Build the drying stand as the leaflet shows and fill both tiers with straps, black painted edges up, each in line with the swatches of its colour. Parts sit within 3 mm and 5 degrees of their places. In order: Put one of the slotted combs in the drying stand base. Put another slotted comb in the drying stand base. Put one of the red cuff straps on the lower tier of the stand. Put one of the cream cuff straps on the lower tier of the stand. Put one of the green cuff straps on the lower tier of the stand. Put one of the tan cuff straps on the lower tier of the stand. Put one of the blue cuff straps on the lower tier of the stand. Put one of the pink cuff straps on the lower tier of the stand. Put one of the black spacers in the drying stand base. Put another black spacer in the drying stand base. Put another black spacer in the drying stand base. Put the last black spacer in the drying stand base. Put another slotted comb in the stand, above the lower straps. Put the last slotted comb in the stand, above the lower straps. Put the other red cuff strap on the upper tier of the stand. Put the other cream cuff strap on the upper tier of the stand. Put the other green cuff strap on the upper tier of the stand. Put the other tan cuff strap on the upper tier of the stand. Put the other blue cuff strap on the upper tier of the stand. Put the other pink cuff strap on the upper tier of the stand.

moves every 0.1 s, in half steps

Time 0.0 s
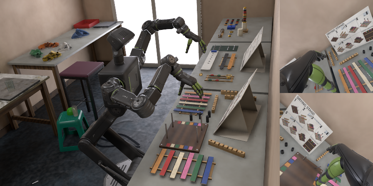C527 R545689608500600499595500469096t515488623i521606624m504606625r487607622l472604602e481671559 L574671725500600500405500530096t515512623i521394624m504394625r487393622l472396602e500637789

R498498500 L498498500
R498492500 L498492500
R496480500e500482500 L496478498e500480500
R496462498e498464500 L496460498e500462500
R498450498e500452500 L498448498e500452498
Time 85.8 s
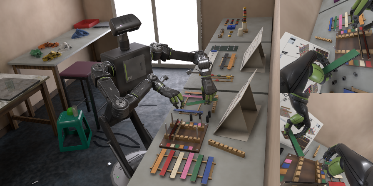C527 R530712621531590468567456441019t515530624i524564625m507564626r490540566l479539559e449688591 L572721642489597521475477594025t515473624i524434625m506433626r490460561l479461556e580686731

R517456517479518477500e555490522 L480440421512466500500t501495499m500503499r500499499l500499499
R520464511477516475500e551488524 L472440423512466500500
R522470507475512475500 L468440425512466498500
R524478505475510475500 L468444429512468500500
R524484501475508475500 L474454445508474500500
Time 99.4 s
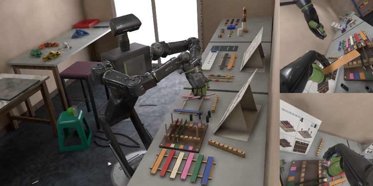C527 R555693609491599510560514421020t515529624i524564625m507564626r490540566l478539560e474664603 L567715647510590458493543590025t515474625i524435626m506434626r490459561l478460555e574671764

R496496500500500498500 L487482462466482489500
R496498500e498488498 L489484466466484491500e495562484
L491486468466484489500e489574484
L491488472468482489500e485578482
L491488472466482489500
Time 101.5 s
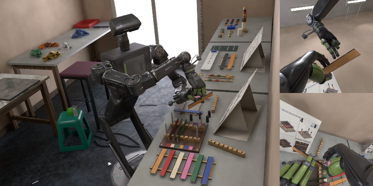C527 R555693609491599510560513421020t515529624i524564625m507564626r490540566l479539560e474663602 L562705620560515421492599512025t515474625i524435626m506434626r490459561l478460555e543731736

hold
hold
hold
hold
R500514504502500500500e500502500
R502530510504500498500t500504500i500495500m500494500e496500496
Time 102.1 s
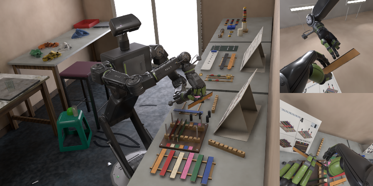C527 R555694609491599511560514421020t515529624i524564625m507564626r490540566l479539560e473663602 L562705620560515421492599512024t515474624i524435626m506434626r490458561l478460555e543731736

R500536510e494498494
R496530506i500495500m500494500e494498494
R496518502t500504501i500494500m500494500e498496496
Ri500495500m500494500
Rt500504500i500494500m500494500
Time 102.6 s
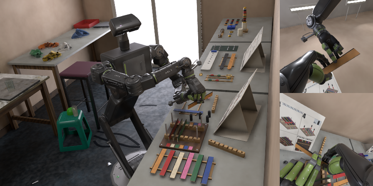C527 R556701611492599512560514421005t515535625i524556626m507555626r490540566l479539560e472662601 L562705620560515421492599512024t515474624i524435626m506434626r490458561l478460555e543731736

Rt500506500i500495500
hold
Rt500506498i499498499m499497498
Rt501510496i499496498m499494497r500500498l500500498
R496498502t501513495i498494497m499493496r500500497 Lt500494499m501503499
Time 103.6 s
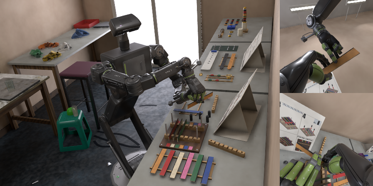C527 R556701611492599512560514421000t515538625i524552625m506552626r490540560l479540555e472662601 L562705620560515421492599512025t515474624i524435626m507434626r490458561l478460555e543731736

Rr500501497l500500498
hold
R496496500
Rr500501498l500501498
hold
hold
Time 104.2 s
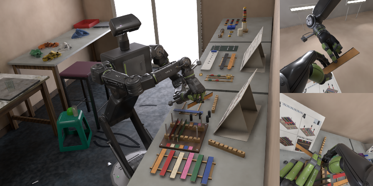C527 R555701611492599512560514421000t515538625i524552625m506552626r490541557l479541551e472662601 L562705620560515421492599512025t515474624i524435626m507434626r490458561l478460555e543731736

Rr499501499l500501499 Lt500497500i500502500m500501500
L496498502t500501500i500501500m500501500
Lt500502500i500498500m500498500
L496496506t500504500i500496500m500496500
L487494524t500505500i500493500m500494500r500500501l500500501
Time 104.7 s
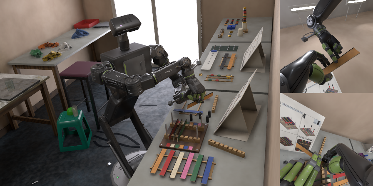C527 R555701611492599512560514421000t515538625i524553625m506552626r490542556l478542551e472662601 L562705621560515421492599512031t515477625i524431626m507431626r490458561l478460555e543731737

L485492542t500502500r500500502l500500502
L500490548508504502500i500498499
R496500502 L519490545518510507500m499500499r500500502l500500502
R486518500498492498500 L517492529526514509500r500500502
R474542495496484496500 L510492514530516509500r500500502
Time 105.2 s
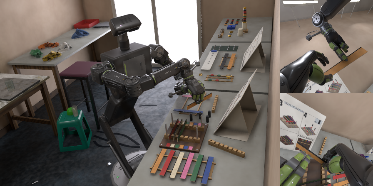C527 R554704611493599510563513423000t515538625i524553625m506552626r490542556l478542551e471663600 L564704631552529420488595527035t515478625i524428625m506428625r490459564l478460558e548724750

R460566491494474494500 L502492504534516509500l501501501
R450582490492468492500 L498492502534516511500r500501501
R446592492492464490500 L498494502534516511500r500501501e574418510
R448592492492464490500 L500494502534518511500l500501501
R448590492492466490500e425548474 L500494502534518511500
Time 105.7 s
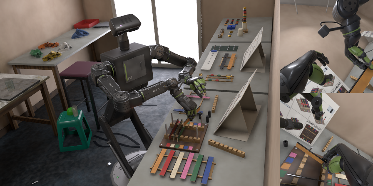C527 R542728608499600502584502446000t515538625i524553625m506552626r490542556l478542551e453678590 L564703632536558427486581557035t515478625i524428625m506428625r490460565l478461559e565705754

R450584492492466490500e429542480 L500496500532516511500r500500501
R460568495494472492500e442534488 L500496500532516511500
R470548495496482494500 L498498500534516513500
R484524497498490498500 L498500502534516511500
L498502504534518511500
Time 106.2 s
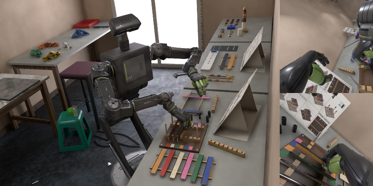C527 R534742606503600498593496462000t515538625i524553625m506552626r490542556l478542551e440686586 L564704633520580444489559580035t515478625i524428625m506428625r490460566l478461560e576686752

L498502508534518511500
L496506510534518511500
L494512512532520511500
L491518518532520509500
L489532530532522507500
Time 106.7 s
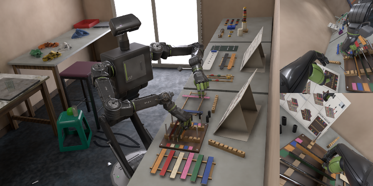C527 R534741606503600498593496462000t515538625i524553625m506552626r490542556l478542551e440686586 L563709637504595468500532595035t515478625i524428625m506428625r490460566l478461560e579677750

L485546544528522505500
L482560557522522501500
L480572567518522499500
L480576569514520498500
L480578571514520498500
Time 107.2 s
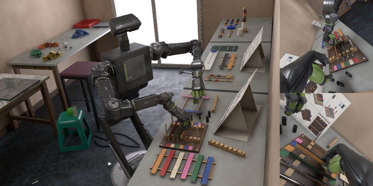C527 R534741606503600498593496462000t515538625i524553625m506552626r490542556l478542551e440686586 L559727655499599486519514597035t515478625i524428625m506428625r490460566l478461560e577673757

L480576569514520496500
L480574569514520496500
L480574569514518496500
L482570565512518498500
L484556552510514498500
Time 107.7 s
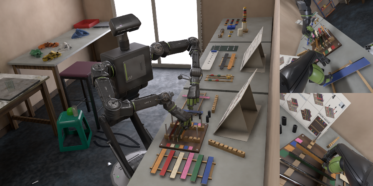C527 R534741606503600498592496462000t515538625i524553625m506552626r490542556l478542551e440686586 L554748673500600498536502593035t515478625i524428625m506428625r490460566l478461560e573671765

L489538536508510498500
L493518518
L496504506
hold
hold
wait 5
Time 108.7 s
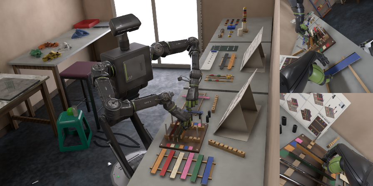C527 R534741606503600498592496462000t515538625i524553625m506552626r490542556l478542551e440686586 L553751677500600500539499592035t515478625i524428625m506428625r490460566l478461560e573671765

R498506500500498500500 L502514502
R500516500500494500500 L504528504500502500500
R500520500 L502528504
R500518500 L500520502t500494499i500505500m500505500
R498516500 L498510502i500510500m500510500
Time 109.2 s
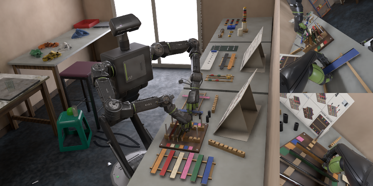C527 R535746606503600498593496465000t515538625i524553625m506552626r490542556l478542551e440687587 L554758678500600501540499592030t515476624i524431625m506431625r490460566l478461560e573673764

R496514502 Lt500495500i500507500m500504500
R496508502 Lt500501500i500505500m500501500
Lt500496499i499500499m500500499r500500499l501499499
Lt500495499m500502500r500500497l501499498
R498498500 Lt500494499i499501500l501500497
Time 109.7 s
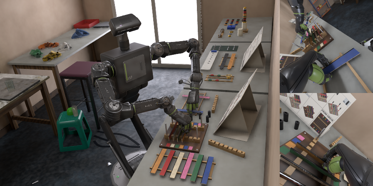C527 R535748606503600498593496465000t515538625i524553625m506552626r490542556l478542551e440689588 L554758678500600500540499592026t515474624i523434625m506434625r490460564l479461558e573674764

Li500502500r500500497l500500497
Lt500496499m500503499r500500497
Lr500499498l500499498
Rt500512496r500501500
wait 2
R498496500t500506498i499497499m500497499 L498478500
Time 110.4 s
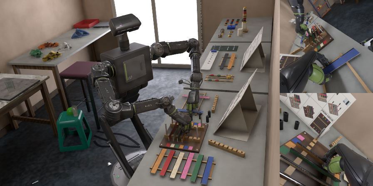C527 R535748606503600498593496465000t515538625i524553625m506552626r490543556l478542551e440689588 L554758678500600500540500592025t515474624i524434625m506434625r490459561l479460555e573674764

Rt501500500i500499500m500499500r500499500 L498456500
R498494500t500498500i500502500m500502500 L496430494498498500500
R498494500t500496500i500504500m500504500 L493416484494494500500
R498490500t500496500i500505500m500505500 L489424464486484502500
R498486500t500498500i500505500m500506500r500500501l500500501 L488442446480476501500
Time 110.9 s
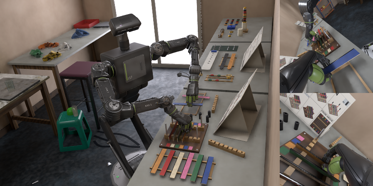C527 R535747606503600498593496465008t515533625i524556626m507556626r490542556l478542551e440688587 L553741673500600495534504594025t515474624i524434625m506434625r490459561l479460555e572667767

R498476500t500501500m500504500r500500503l501498503 L486454436478472501500
R496468500t500498500i500505500m500506500r500499504l501498505 L486460434478470501500
R496460496500502500500t500496500i500505500m500505500r500498507l500499503 L484464433476470503500
R496452490502508502500r500499505l500500502e506470492 L484464433476472503500
R495440478504518504500i500502500r500500504l500500502e508460490 L484464435476472501500e509546458
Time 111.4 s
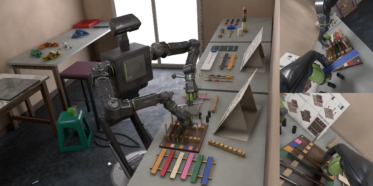C527 R535738605503600498592497462019t515530625i524563625m507564626r490540563l478540555e440684586 L550730655502597475509525596025t515474624i524434625m506434625r490459561l479460555e575675761

R493432468508526508500r500500502 L484464435476470501500
R493426462508532508500r500500502l500500502 L484464431474470501500
R493426462508534508500l500500502 L486464432472472501500
R493426460510534508500 L484462431470476499500
R491424460510532510500 L482462431470478497500
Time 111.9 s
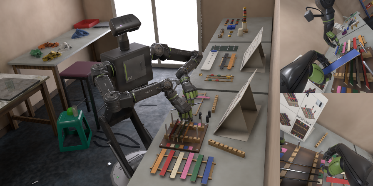C527 R533719595496600506578507437020t515529625i524564626m507564626r490540566l478540558e443673584 L547721635510588454485547587025t515474624i524434625m506434625r490459561l479460555e575693746

R491424460508532510500l501500501 L482464429468482495500
R493424460508532508500e518448503 L484464429466486493500
R493426460508534508500e520450505 L484466431464490489500e466564441
R491426460508534508500 L484468433464492489500
R491428462508532508500 L484468435464494489500t501496499r500500499
